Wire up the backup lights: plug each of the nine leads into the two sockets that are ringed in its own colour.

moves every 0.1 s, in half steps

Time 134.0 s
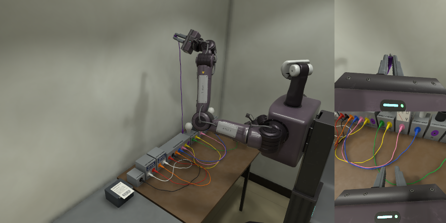C528 R619757642426565518524500597022e711729569 L507573599425485565548420537011e541656518

hold
hold
hold
hold
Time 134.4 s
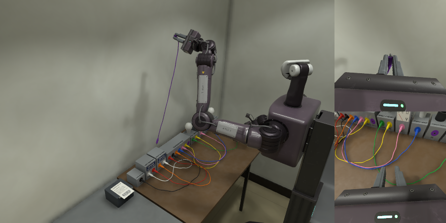C528 R619757642426565518524500597022e711729569 L507573599425485565548420537011e541656518

hold
hold
hold
hold
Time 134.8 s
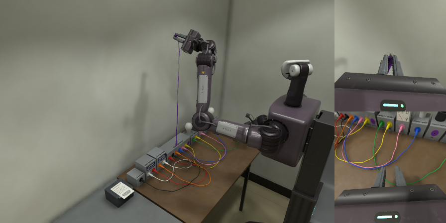C528 R619757642426565518524500597022e711729569 L507573599425485565548420537011e541656518

hold
hold
hold
hold
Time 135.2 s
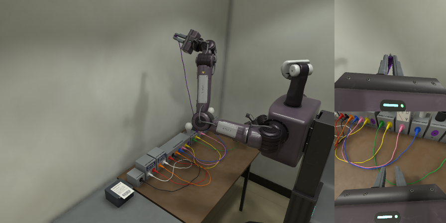C528 R619757642426565518524500597022e711729569 L507573599425485565548420537011e541656518

hold
hold
hold
hold
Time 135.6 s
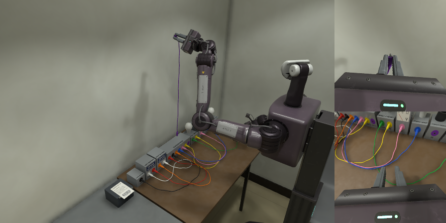C528 R619757642426565518524500597022e711729569 L507573599425485565548420537011e541656518

hold
hold
hold
hold
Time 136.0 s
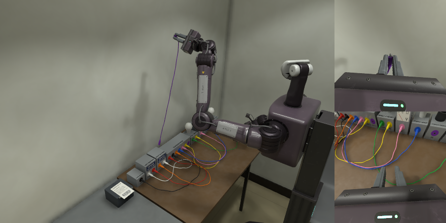C528 R619757642426565518524500597022e711729569 L507573599425485565548420537011e541656518

hold
hold
hold
hold
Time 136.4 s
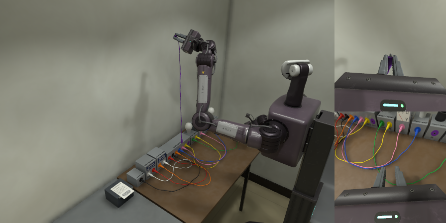C528 R619757642426565518524500597022e711729569 L507573599425485565548420537011e541656518

hold
hold
hold
hold
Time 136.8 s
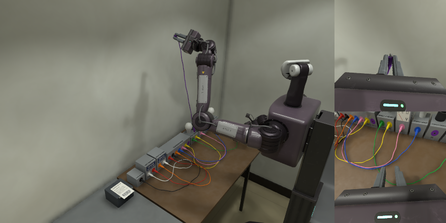C528 R619757642426565518524500597022e711729569 L507573599425485565548420537011e541656518

hold
hold
hold
hold
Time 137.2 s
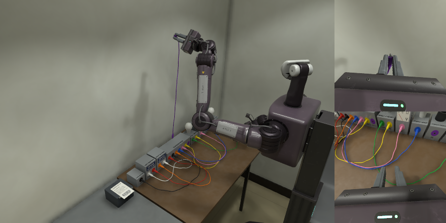C528 R619757642426565518524500597022e711729569 L507573599425485565548420537011e541656518

hold
hold
hold
hold
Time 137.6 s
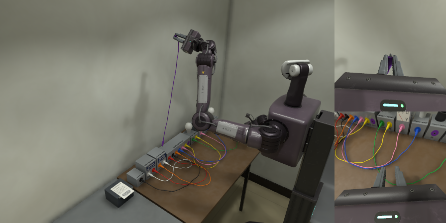C528 R619757642426565518524500597022e711729569 L507573599425485565548420537011e541656518

hold
hold
hold
hold
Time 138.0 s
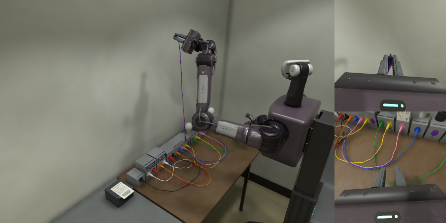C528 R619757642426565518524500597022e711729569 L507573599425485565548420537011e541656518

hold
hold
hold
hold
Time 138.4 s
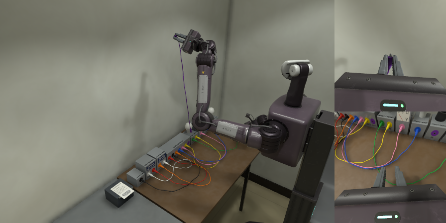C528 R619757642426565518524500597022e711729569 L507573599425485565548420537011e541656518

hold
hold
hold
hold
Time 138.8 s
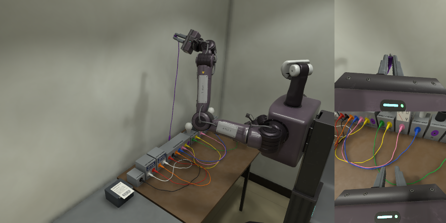C528 R619757642426565518524500597022e711729569 L507573599425485565548420537011e541656518

hold
hold
hold
hold
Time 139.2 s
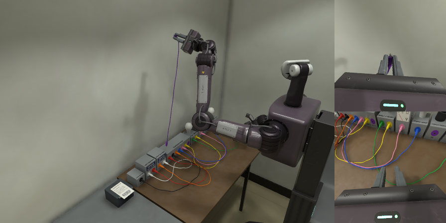C528 R619757642426565518524500597022e711729569 L507573599425485565548420537011e541656518

hold
hold
hold
hold
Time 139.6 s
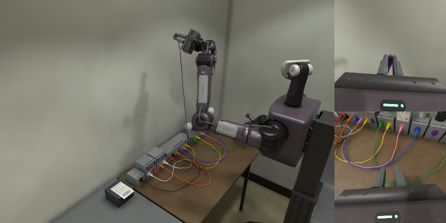C528 R619757642426565518524500597022e711729569 L507573599425485565548420537011e541656518

hold
hold
hold
hold
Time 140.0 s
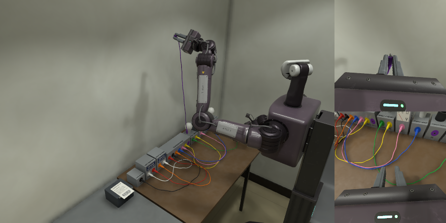C528 R619757642426565518524500597022e711729569 L507573599425485565548420537011e541656518

hold
hold
hold
hold
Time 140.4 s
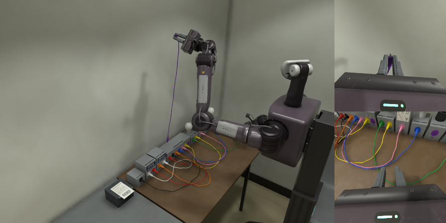C528 R619757642426565518524500597022e711729569 L507573599425485565548420537011e541656518

hold
hold
hold
hold
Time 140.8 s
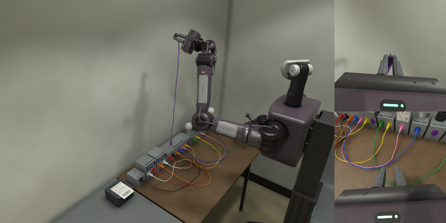C528 R619757642426565518524500597022e711729569 L507573599425485565548420537011e541656518

hold
hold
hold
hold
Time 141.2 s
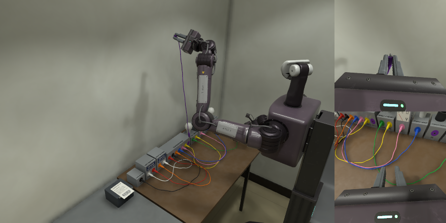C528 R619757642426565518524500597022e711729569 L507573599425485565548420537011e541656518

hold
hold
hold
hold
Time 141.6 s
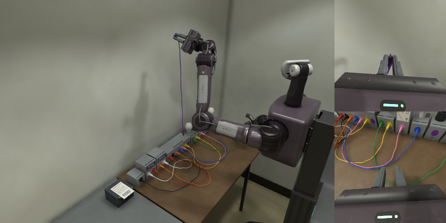C528 R619757642426565518524500597022e711729569 L507573599425485565548420537011e541656518

hold
hold
hold
hold
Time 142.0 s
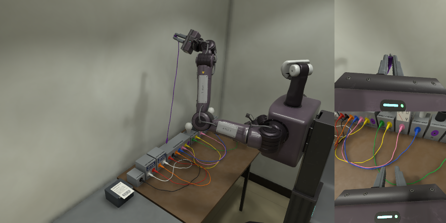C528 R619757642426565518524500597022e711729569 L507573599425485565548420537011e541656518

hold
hold
hold
hold
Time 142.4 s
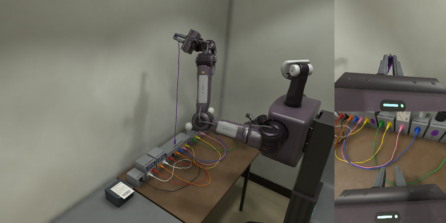C528 R619757642426565518524500597022e711729569 L507573599425485565548420537011e541656518

hold
hold
hold
hold
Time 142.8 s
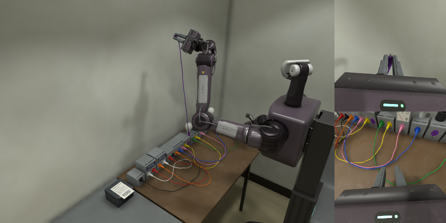C528 R619757642426565518524500597022e711729569 L507573599425485565548420537011e541656518

hold
hold
hold
hold
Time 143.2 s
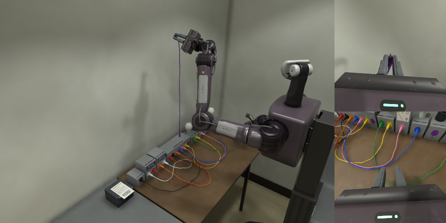C528 R619757642426565518524500597022e711729569 L507573599425485565548420537011e541656518

hold
hold
hold
hold
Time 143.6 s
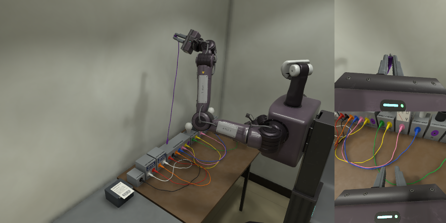C528 R619757642426565518524500597022e711729569 L507573599425485565548420537011e541656518

hold
hold
hold
hold
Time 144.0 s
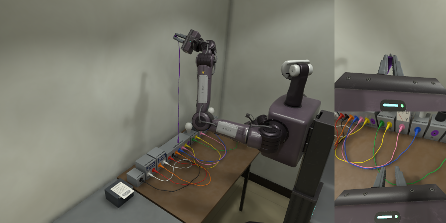C528 R619757642426565518524500597022e711729569 L507573599425485565548420537011e541656518

hold
hold
hold
hold
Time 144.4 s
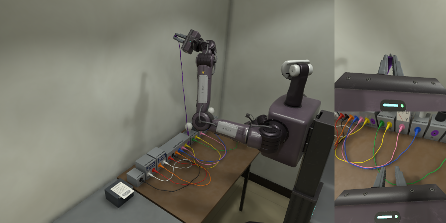C528 R619757642426565518524500597022e711729569 L507573599425485565548420537011e541656518

hold
hold
hold
hold
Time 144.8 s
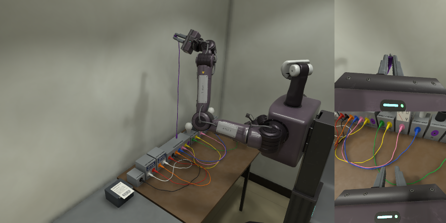C528 R619757642426565518524500597022e711729569 L507573599425485565548420537011e541656518

hold
hold
hold
hold
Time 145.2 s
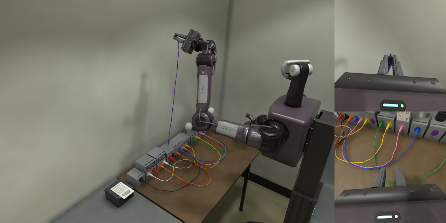C528 R619757642426565518524500597022e711729569 L507573599425485565548420537011e541656518

hold
hold
hold
hold
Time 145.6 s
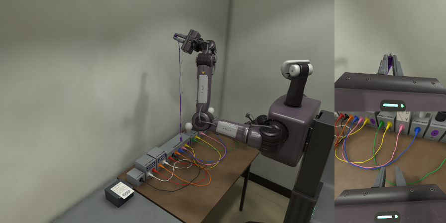C528 R619757642426565518524500597022e711729569 L507573599425485565548420537011e541656518

hold
hold
hold
hold
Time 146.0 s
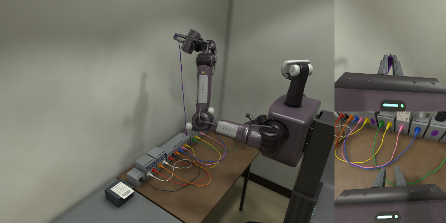C528 R619757642426565518524500597022e711729569 L507573599425485565548420537011e541656518

hold
hold
hold
hold
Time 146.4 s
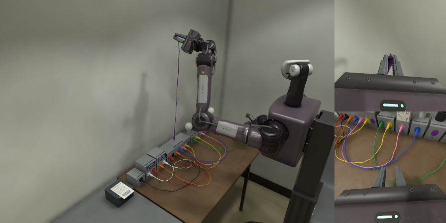C528 R619757642426565518524500597022e711729569 L507573599425485565548420537011e541656518

hold
hold
hold
hold
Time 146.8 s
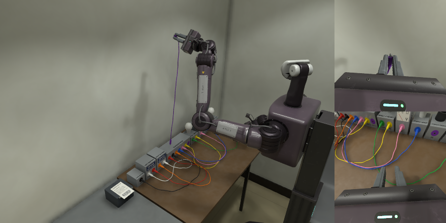C528 R619757642426565518524500597022e711729569 L507573599425485565548420537011e541656518

hold
L515498502
L531500511500502500500
L542500518499504503500
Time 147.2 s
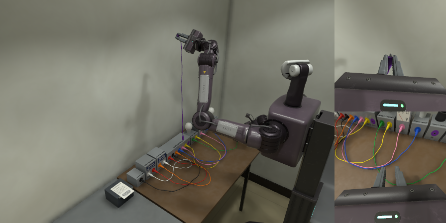C528 R619757642426565518524500597022e711729569 L510573600426485565548420536011e542656520

L548502524498506504500
L549504525498506504500
L548506526498508504500
L544510524498510504500
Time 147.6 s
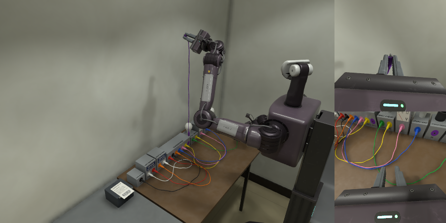C528 R619757642426565518524500597022e711729569 L522574607430484570553423535011e544656523

L540514517498510504500
L539516508499510506500
L537518502497510507500e499520503
L538520497497512507500e503524501
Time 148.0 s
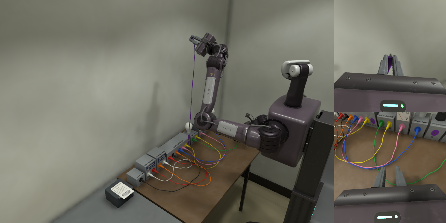C528 R619758642426565518524500597022e711729569 L530578610437483575559426532011e545660525

L542522492496512505500
L550524492496512505500
L553526494497510507500
L558526498499510506500
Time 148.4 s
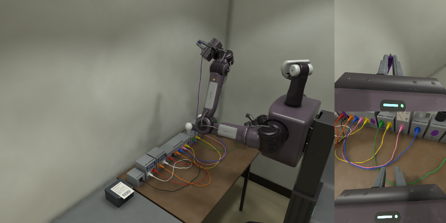C528 R619757642426565518524500597022e711729569 L541584609444482581565429529011e547668528

L563526502499510506500
L566524507499510506500
L566522515498508504500
L560518519498506504500
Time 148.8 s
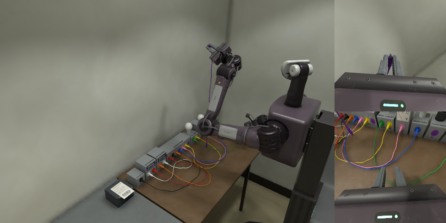C528 R619757642426565518524500597022e711729569 L556590612450481585569432525011e550672531

L553516520499506503500e495488496
L542510518501506502500e496484493
L529504512e497490499
L515502505
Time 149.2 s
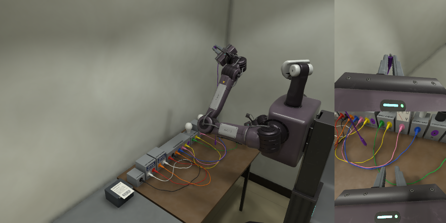C528 R619757642426565518524500597022e711729569 L564592616453481586570433523011e550670531

hold
hold
L500498496
hold
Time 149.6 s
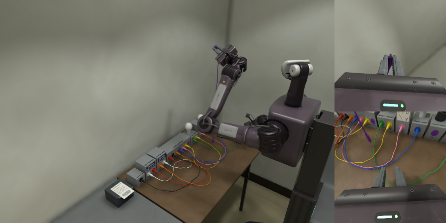C528 R619757642426565518524500597022e711729569 L564592617453481586570433523011e550670531

hold
hold
hold
hold
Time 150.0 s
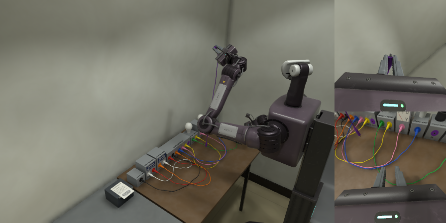C528 R619757642426565518524500597022e711729569 L564592617453481586570433523011e549670531

hold
hold
hold
hold
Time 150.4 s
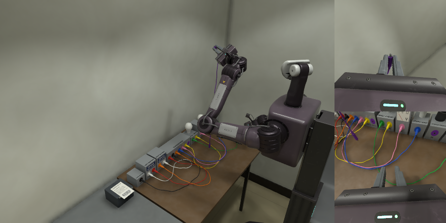C528 R619757642426565518524500597022e711729569 L564592617453481586570433523011e549670531

hold
hold
hold
hold
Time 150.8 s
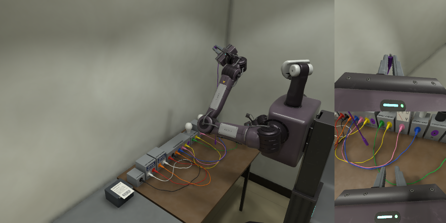C528 R619757642426565518524500597022e711729569 L564592617453481586570433523011e549670531

hold
hold
hold
hold
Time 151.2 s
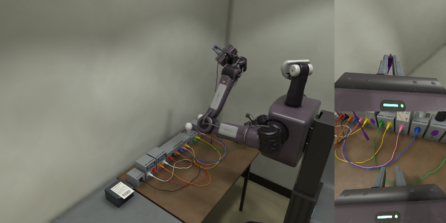C528 R619757642426565518524500597022e711729569 L564592617453481586570433523011e549670531

hold
hold
hold
hold
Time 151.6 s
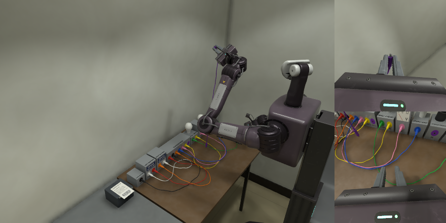C528 R619757642426565518524500597022e711729569 L564592617453481586570433523011e549670531

hold
hold
hold
hold
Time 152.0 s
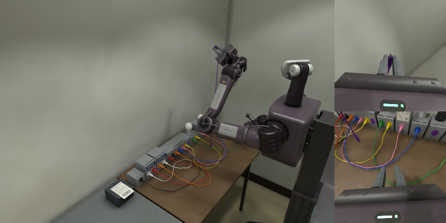C528 R619757642426565518524500597022e711729569 L564592617453481586570433523011e549670531

hold
hold
hold
hold
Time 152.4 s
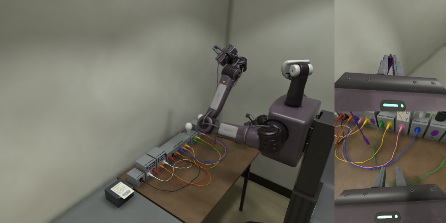C528 R619757642426565518524500597022e711729569 L564592617453481586570433523011e549670531

hold
hold
hold
hold
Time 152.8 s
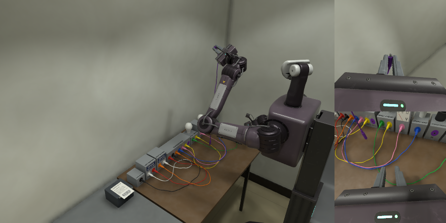C528 R619757642426565518524500597022e711729569 L564592617453481586570433523011e549670531

hold
hold
hold
hold
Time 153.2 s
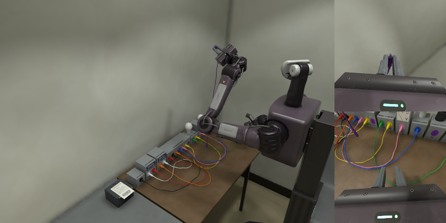C528 R619757642426565518524500597022e711729569 L564592617453481586570433523011e549670531

hold
hold
hold
hold
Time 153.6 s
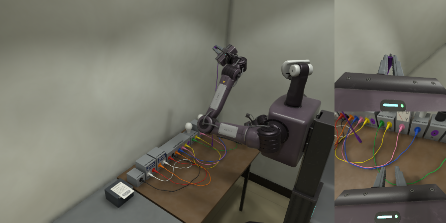C528 R619757642426565518524500597022e711729569 L564592617453481586570433523011e549670531

hold
hold
hold
hold
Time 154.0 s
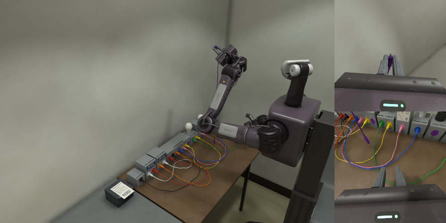C528 R619757642426565518524500597022e711729569 L564592617453481586570433523011e549670531

hold
hold
hold
hold
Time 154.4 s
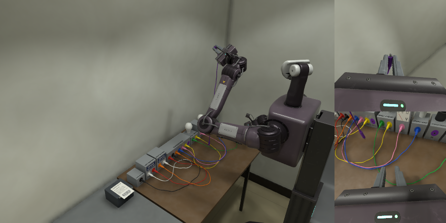C528 R619757642426565518524500597022e711729569 L564592617453481586570433523011e549670531

hold
hold
hold
hold
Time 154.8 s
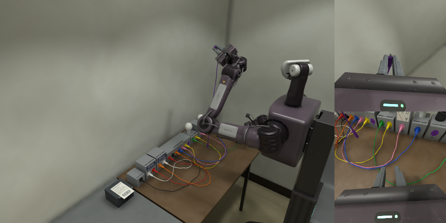C528 R619757642426565518524500597022e711729569 L564592617453481586570433523011e549670531

hold
hold
hold
hold
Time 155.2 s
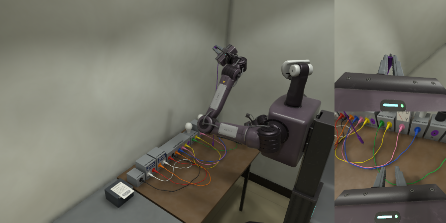C528 R619757642426565518524500597022e711729569 L564592617453481586570433523011e549670531

hold
L501514494498500501500
L501532494
L501544494498500501500
